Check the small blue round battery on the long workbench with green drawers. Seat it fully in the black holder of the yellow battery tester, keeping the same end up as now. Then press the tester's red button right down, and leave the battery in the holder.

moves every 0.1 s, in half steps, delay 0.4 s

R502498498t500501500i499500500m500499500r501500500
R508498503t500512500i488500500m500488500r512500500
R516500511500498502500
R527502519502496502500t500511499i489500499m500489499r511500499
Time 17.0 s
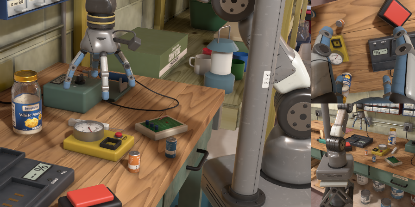C522 R476598526500600500403500474126t500427623i572500623m500572623r428500623e544545516

R536506525502494502500t500507499i490500499m500490499r510500499
R543514532501492504500t500506500i489500500m500489500r511500500
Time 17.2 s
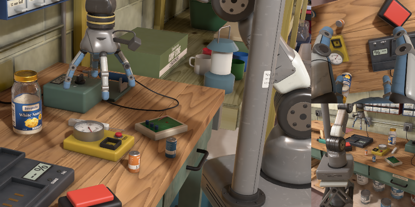C522 R476598526500600500403500474126t500428623i572500623m500572623r428500623e544545516

R548520537501490504500t500505500i488500500m500488500r512500500
R551524542501488506500t500505500i488500500m500488500r512500500
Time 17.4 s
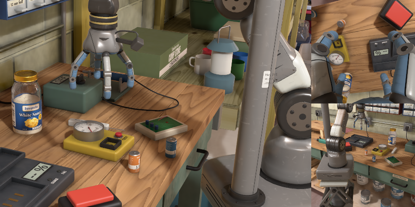C522 R478599527499600500404499473110t500438624i562500624m500562624r438500624e546544516

R553528542503486507500t500506500i488500500m500488500r512500500
R554530540503484507500t500508500i488500500m500488500r512500500
